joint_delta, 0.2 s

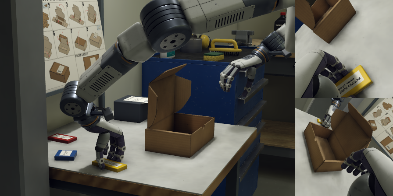R joints -4 86 -48 138 -10 -13 62, 319 -199 147, 21 23 -95, 62 72 31, 61, tips 15 9 125, 21 85 126, 4 84 125, -12 85 122, -27 87 110. L joints 72 36 -120 47 -30 65 58, 545 290 15, 0 -1 -100, 31 95 -1, 38, tips 15 -16 124, 21 -70 125, 4 -69 125, -13 -68 122, -27 -67 109. Torso joints 801. Base. Camera -64 1410 477, 40 -89 -22, -91 -41 1

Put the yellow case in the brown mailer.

R498501501502495499504501t500500500i500501500r500500500 L523538517545512521497485t501488498i500505499m500503499r500502500l500500500 B500500500
